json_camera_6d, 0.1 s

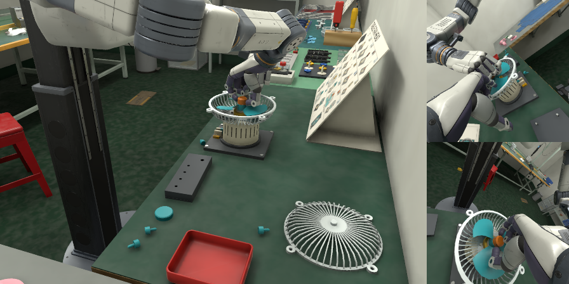R 76 -98 907, 1 88 47, -66 -35 67, 17, tips 17 24 106, 17 69 108, 6 44 74, -10 41 66, -22 40 59. L 103 -130 988, -8 97 21, 28 -18 94, 61, tips 15 6 125, 15 -97 126, 6 -43 74, -10 -41 66, -21 -39 60. Base. Camera 459, 0 -88 -48
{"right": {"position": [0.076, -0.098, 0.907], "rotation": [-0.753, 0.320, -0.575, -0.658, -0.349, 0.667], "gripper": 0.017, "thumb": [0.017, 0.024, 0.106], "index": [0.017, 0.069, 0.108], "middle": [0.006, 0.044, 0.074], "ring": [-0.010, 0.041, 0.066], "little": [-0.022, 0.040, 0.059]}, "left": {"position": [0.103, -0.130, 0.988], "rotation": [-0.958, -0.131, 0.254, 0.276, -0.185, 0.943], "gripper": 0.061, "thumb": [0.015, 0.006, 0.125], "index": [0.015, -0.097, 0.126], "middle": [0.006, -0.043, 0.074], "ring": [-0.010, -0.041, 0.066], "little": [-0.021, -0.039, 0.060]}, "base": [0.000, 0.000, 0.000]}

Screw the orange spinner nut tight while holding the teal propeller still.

{"right": {"position": [0.076, -0.098, 0.907], "rotation": [-0.754, 0.319, -0.574, -0.656, -0.350, 0.668], "gripper": 0.010, "thumb": [0.018, 0.029, 0.106], "index": [0.018, 0.064, 0.108], "middle": [0.006, 0.043, 0.074], "ring": [-0.010, 0.041, 0.066], "little": [-0.022, 0.040, 0.059]}, "left": {"position": [0.102, -0.125, 0.993], "rotation": [-0.957, -0.137, 0.256, 0.280, -0.211, 0.936], "gripper": 0.046, "thumb": [0.015, 0.006, 0.125], "index": [0.017, -0.086, 0.128], "middle": [0.006, -0.044, 0.075], "ring": [-0.010, -0.041, 0.065], "little": [-0.021, -0.039, 0.060]}, "base": [0.000, 0.000, 0.000]}
